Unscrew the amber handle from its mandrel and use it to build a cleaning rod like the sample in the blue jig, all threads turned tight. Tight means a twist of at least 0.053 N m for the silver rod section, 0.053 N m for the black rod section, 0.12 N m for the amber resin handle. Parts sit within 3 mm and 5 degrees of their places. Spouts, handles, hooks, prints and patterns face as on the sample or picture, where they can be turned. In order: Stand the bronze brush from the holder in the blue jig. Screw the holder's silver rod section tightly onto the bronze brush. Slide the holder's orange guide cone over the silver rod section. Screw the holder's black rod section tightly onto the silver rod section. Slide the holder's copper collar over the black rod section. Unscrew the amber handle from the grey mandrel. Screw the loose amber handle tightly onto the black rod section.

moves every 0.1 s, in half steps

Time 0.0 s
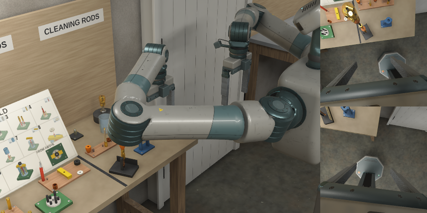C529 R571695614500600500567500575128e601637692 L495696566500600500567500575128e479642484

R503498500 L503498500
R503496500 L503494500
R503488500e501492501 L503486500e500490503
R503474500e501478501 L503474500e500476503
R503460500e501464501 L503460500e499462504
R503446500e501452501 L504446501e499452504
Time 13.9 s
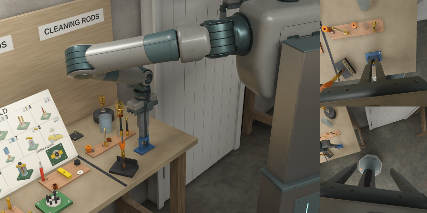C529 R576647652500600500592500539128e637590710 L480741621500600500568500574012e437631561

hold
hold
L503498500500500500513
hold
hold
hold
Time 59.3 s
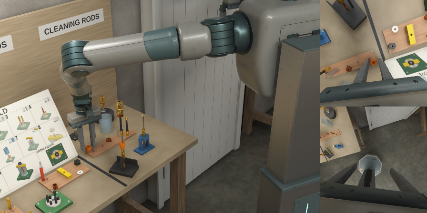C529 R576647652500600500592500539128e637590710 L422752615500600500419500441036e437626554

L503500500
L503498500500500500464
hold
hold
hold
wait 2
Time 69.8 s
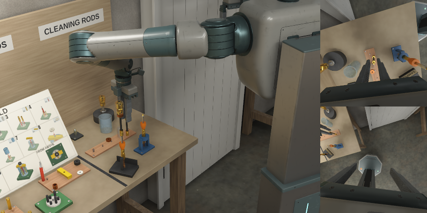C529 R576647652500600500592500539128e637590710 L461738646501600500565499424026e438626577

L501582499e513540533
L503566497
L504548498
L503534497
L504520498
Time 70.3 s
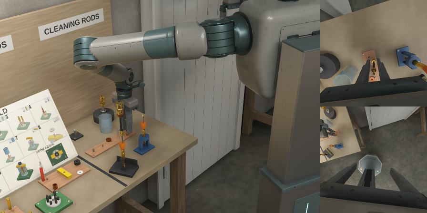C529 R576647652500600500592500539128e637590710 L461751646501600500565500424026e440632582

hold
hold
L501498499500500503474
hold
L501498499500500500500
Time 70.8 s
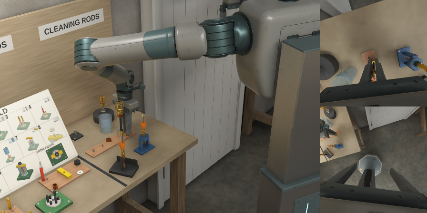C529 R576647652500600500592500539128e637590710 L461753646500600500565500424012e440633582

L503498500500500500500
hold
hold
L501484499
L501470499
L501446499500498500500
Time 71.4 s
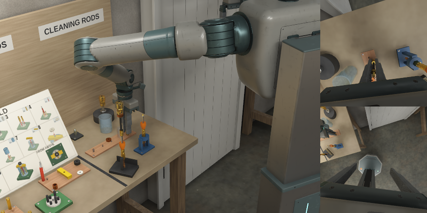C529 R576647652500600500592500539128e637590710 L461752646500600500565500424012e440633582

L503424500500492500500
L504398498500480500500
L507378495500468500500e487444469
L514366485500460500500
L524366471499456499500
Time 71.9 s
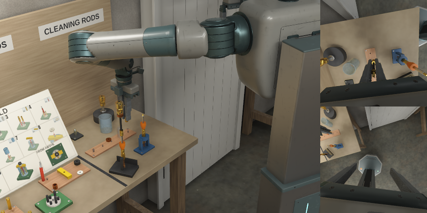C529 R576647652500600500592500539128e637590710 L461735646500600501573501432012e438624575

L540376450499454499500
L555390431499454499500
L566406416499454499500
L572422409499456499500
L571440413499460499500
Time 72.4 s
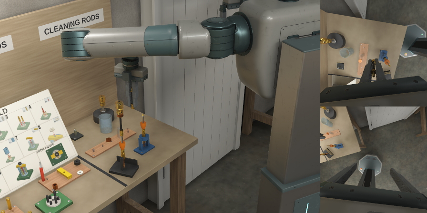C529 R576647652500600500592500539128e637590710 L471711633500600501592500460012e436617560

L564458421497466500500e499490453
L550480440497476500500e500494473
L535500459500484500500
L522510476
L512512487
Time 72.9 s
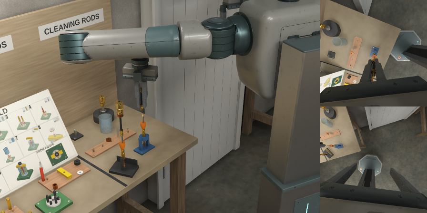C529 R576647652500600500592500539128e637590710 L479707622500600500597500476012e436616553

hold
L504504496
hold
hold
L503498500
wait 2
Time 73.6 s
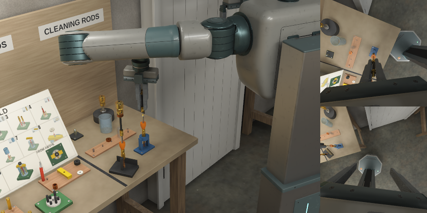C529 R576647652500600500592500539128e637590710 L480709621500600501597500477012e436616553

L503504500
L503512500
L503516500
L503516500
L503514500
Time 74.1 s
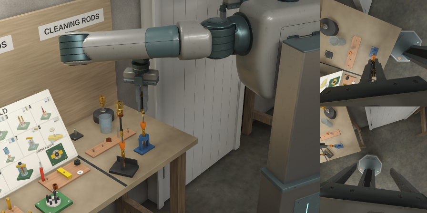C529 R576647652500600500592500539128e637590710 L480712622500600500597500477012e436617554

L504512498
hold
hold
L503500500500500500500
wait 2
L503500500500532500500
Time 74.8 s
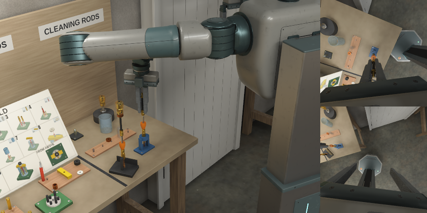C529 R576647652500600500592500539128e637590710 L480713621500600500597500477012e436618555

L501500499500566500500
L501500499500602500500e500496506
L501500499500628500500
L501500499500642500500
L503500500500650500500e499490510
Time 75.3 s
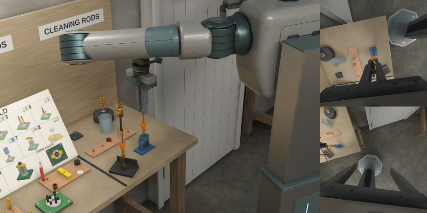C529 R576647652500600500592500539128e637590710 L480713621500600500564500423012e436617555

L503500500500652500500
L503500500500654500500
L501500499500654500500
L501500499501654499500e499488504
L501500499501654499500
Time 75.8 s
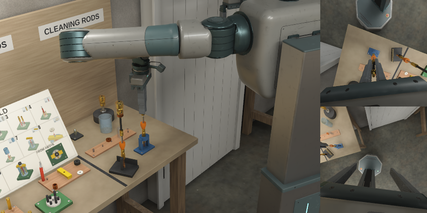C529 R576647652500600500592500539128e637590710 L480713621500600499466499406012e436615556

L503500500500654500500
L503500500501654501500
L503500500501654501500
L503500500501654499500e499490507
L503500500501650499500
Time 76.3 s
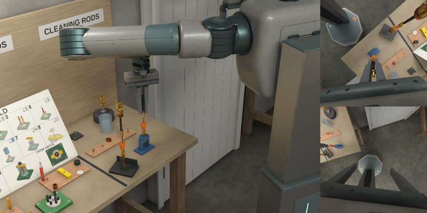C529 R576647652500600500592500539128e637590710 L480713621500600500402500482012e436614557

L503500500501632499500
L503500500500604500510
L503500500500568500500
hold
hold
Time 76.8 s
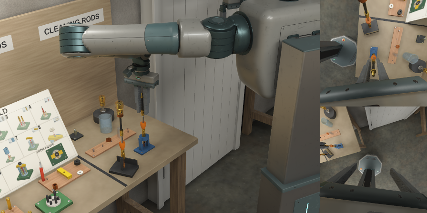C529 R576647652500600500592500539128e637590710 L480713622500600499412500547022e436613558

hold
hold
hold
L503498500500468500500
L503498500500434500500e499502501
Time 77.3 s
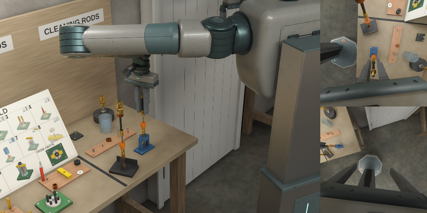C529 R576647652500600500592500539128e637590710 L480713622500600500411500546022e436613557

L501498499500398500500
L503498497501372501500
L503498497501358501500e500506500
L503496500501350501500
L503496500500348500500
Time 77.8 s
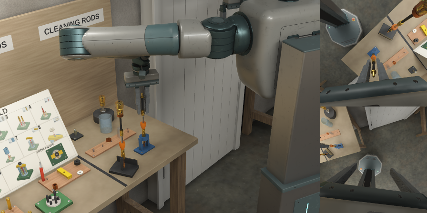C529 R576647652500600500592500539128e637590710 L480713621500600500406500466022e436614556

L503496500500348500500
L504498498500348500500e499504499
L504498498500348500500
L503498500500348500500
L503498500500346500500
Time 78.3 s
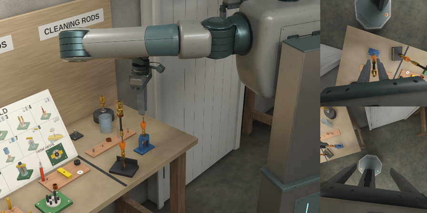C529 R576647652500600500592500539128e637590710 L480713622500600500482500402022e436615556

L501498499500346500500
L501498499499346501500e499508499
L503498497499348501500
L503498500500348500500
L504498498500348500500e502506504
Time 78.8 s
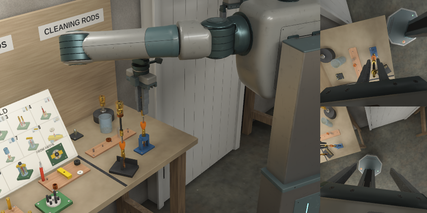C529 R576647652500600500592500539128e637590710 L480713622500600500569500428022e436618555

L501498499500348500500
L501496499500346500500
L503498497500346500500
L504498498500346500500e500504503
L504498498500348500500
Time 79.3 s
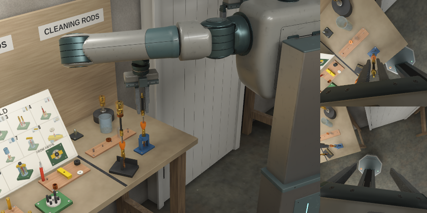C529 R576647652500600500592500539128e637590710 L480713621500600500597500523022e436619554

L503498500500348500500
L503498500500348500500
L503498500500348500500e500504503
L503498500500346500500
L503496500500346500500
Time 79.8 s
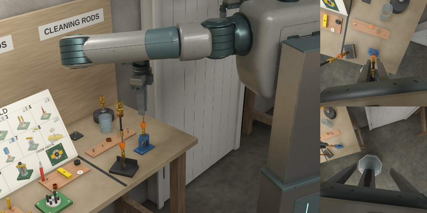C529 R576647652500600500592500539128e637590710 L480713622500600500529500596022e436620554

L504498498500350500500
L503498497500370500500
L501498499500398500500
L501498499500434500500
hold
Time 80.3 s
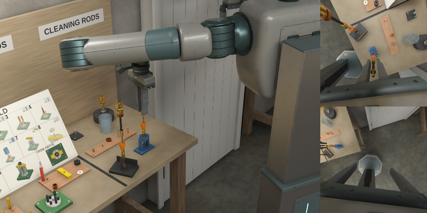C529 R576647652500600500592500539128e637590710 L480713621500600500444500583022e436621553

hold
L504498498500496500487
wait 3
L503498500500500500496
hold
hold
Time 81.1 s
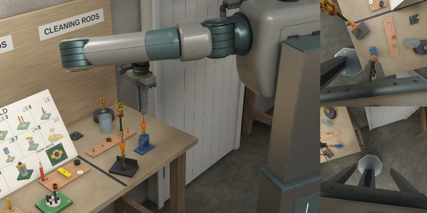C529 R576647652500600500592500539128e637590710 L480713622500600500436500577012e436622553

L503498500501532501500e500494508
L501498499501568501500
L501498499500606500500
L501498499500630500500
L503498500500644500500e497490506
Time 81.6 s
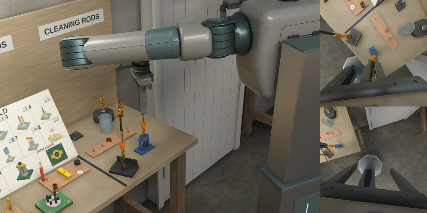C529 R576647652500600500592500539128e637590710 L480713621500600500477500597012e436621553

L503498500501650501500
L503498500501652501500
L503498500501652501500
L503498500500652500500
L503498500500652500500e497490506
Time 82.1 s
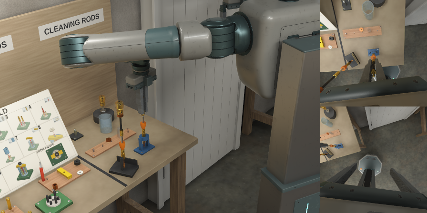C529 R576647652500600500592500539128e637590710 L480713621500600500572500570012e436620554

L503498500500652500500
L503498500503652500500
L503498500503654500500
L503498500501654499500e499490504
L503498500501654499500
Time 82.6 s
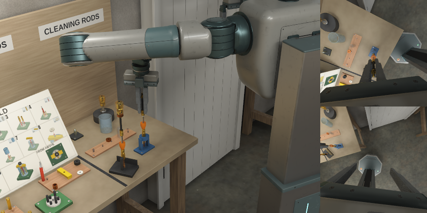C529 R576647652500600500592500539128e637590710 L480713621500600500596500473012e436618555

L503498500500652500500
L503498500501652499500
L503498500501652499500e499488504
L504498498501654499500
L504498498501654499500
